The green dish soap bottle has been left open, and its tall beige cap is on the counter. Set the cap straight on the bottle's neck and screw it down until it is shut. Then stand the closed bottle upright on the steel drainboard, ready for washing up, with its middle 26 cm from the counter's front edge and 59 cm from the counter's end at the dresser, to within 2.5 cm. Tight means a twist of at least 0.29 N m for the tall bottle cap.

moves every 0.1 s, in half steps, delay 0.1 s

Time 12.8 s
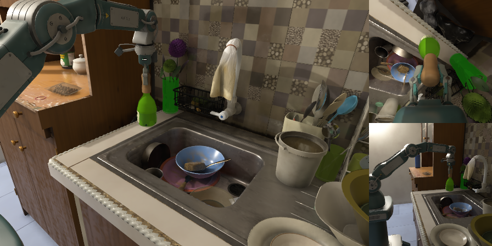C525 R470563464500600503498497600030

R500514496
R502514496
hold
hold
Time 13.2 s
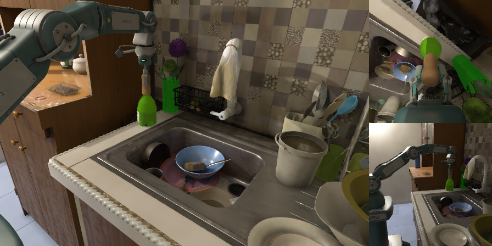C525 R470563464500600500498500600030

R502512496500526500500
R502512496500554500500
R502512496498576500500
R500512496498592500500
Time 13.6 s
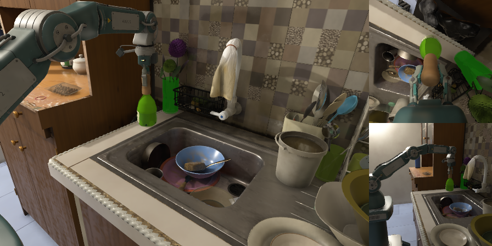C525 R470564464501600500523500597030

R500512494500602500500
R500512494500604500500
R500512496498604500500
R500512496498604500500
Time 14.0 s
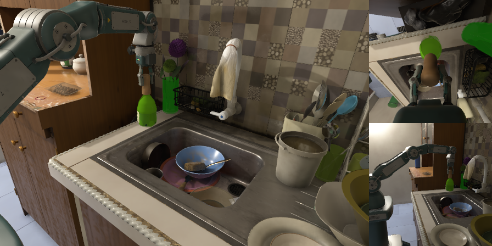C525 R470564464500600501582499557030

R500512496500604500500
R500512496498604500500
R500512496498604500500
R500512496498604500500
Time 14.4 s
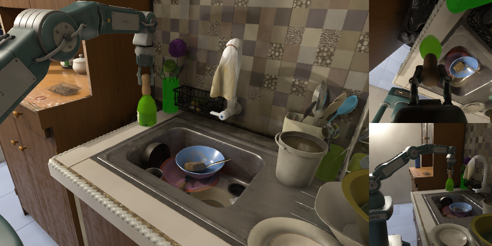C525 R470564464500600500599500484030

R498512496498604500500
R498512496498604500500
R500512498498604500500
R500512498498606500500
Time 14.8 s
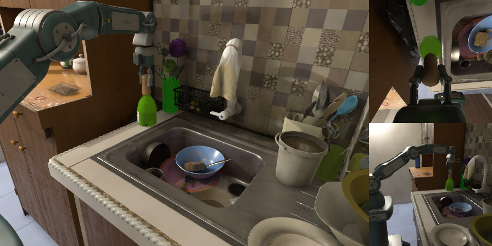C525 R470564464500600501560500420030

R500512498498604500500
R500512498498604500500
R500512498498604500500
R500512498498606500500
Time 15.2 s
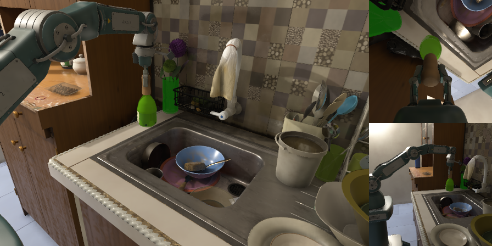C525 R470564465500600501489501401030

R500512498498604500500
R500512498498604500500
R502512496498604500500
R502512496498602500500
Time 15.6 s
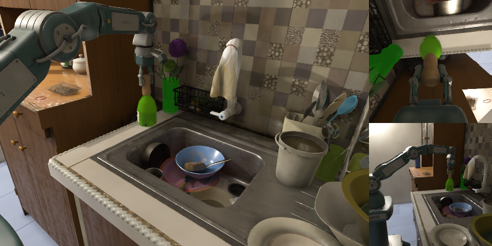C525 R470564465501600500423501436030

R500512496498592502500
R500512498500574502500
R500512498500544502500
hold
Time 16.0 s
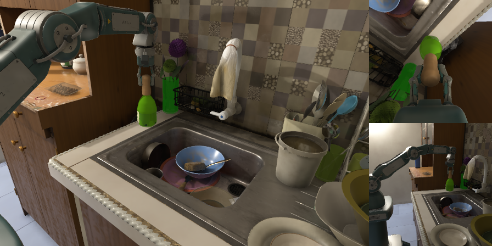C525 R470564465501600501400501491030

hold
hold
R502512496498500502526
hold
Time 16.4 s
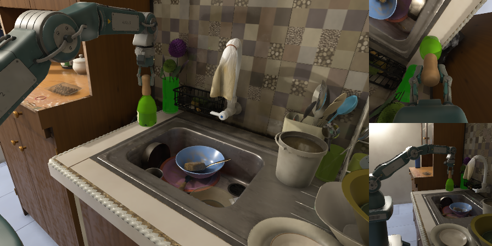C525 R470564465501600500400501494030

hold
R500498496
R500492496502500500500
hold
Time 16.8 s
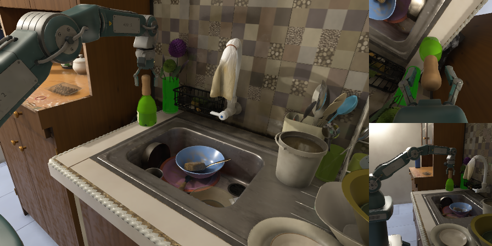C525 R470566465500600500400500494056

R500498496500486500500
R500500498500462500500
R500500498500434500500
R500500496502412502500
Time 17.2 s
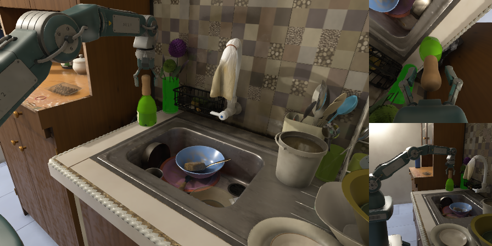C525 R470566465500600500405500467056

R500502496502402502500
R500502496500398500500
R500502496500396500500
R500502496500396502500
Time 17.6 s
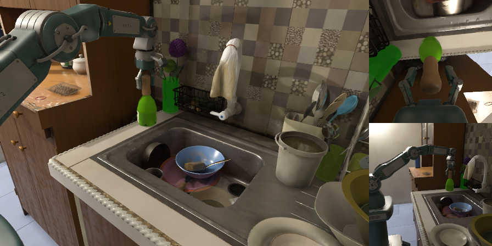C525 R470568465500600500453500412056

R502500496502398502500
R500502496502398500500
R500500496500396500500
R500500498500396500500
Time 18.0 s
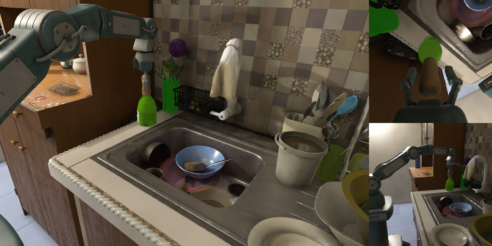C525 R470569464500600500527500404056

R502502498500406500500
R500502496500422500500
R500504496500446502500
R500508496
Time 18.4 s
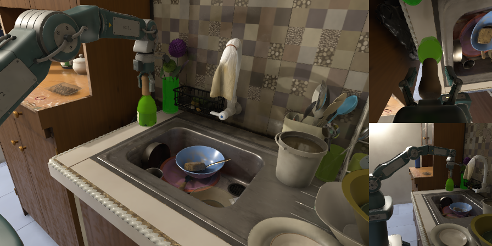C525 R470570464500600500575500434056

R502510498500494500460
R500504498502500500460
R500498496502500500460
R500496496500500500460
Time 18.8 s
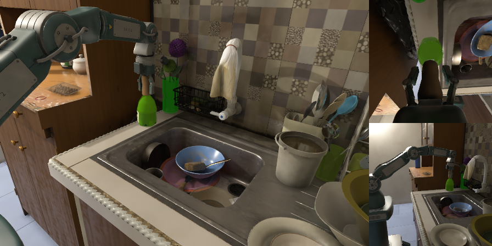C525 R470572464500600500577500436034

R500494498500500500490
R500494498500500500490
R500502496500514500490
R502514496500536500490
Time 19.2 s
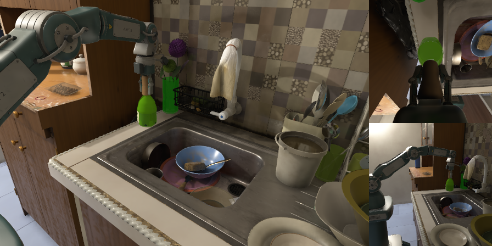C525 R470572464500600500575500434032

R502524496500556500500
R502534498500570500500
R502542498500582500500
R502550498498592498500
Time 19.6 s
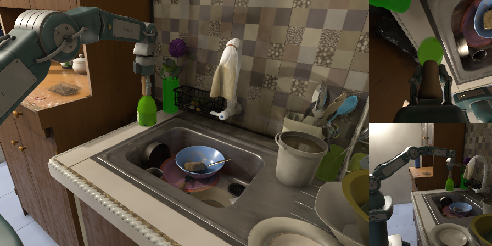C525 R470572464500600501535501406032

R500554496496598500500
R500554496496600500500
R500552496496600502500
R500550496496600502500
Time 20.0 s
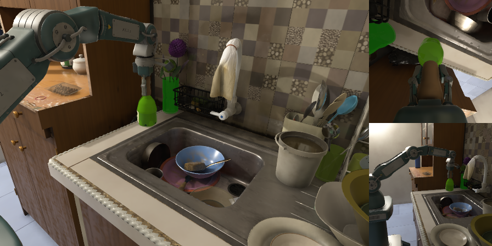C525 R470573464501600501464502407032

R500550496496600502500
R500548496496600502500
R500548496498594502500
R500548496498584502500
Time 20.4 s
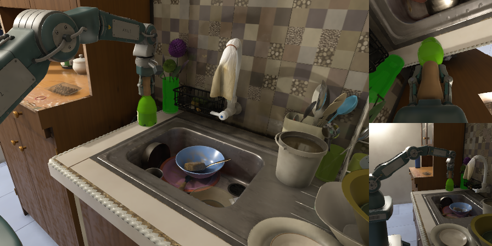C525 R470573464501600501413502451032

R500548498498572502500
R500548500498560502500
R500548498498544502500
hold
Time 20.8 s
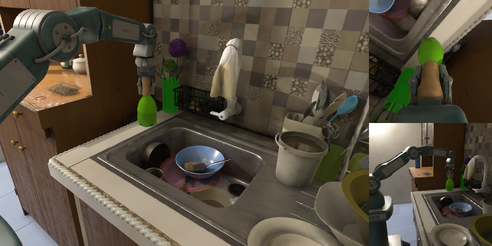C525 R470573464501600501400501491032

R498548498498508502500
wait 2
R498534500
R498520500
R498508500
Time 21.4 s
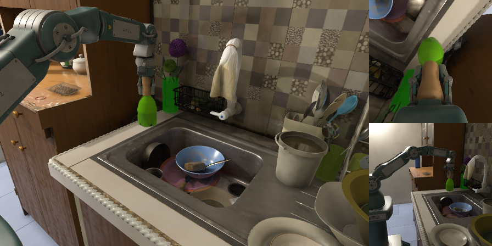C525 R470573464501600501400501493032

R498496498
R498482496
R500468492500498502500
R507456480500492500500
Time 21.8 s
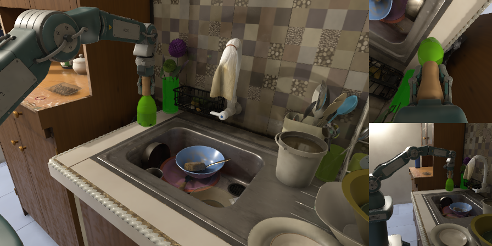C525 R470571464500600500400500494032

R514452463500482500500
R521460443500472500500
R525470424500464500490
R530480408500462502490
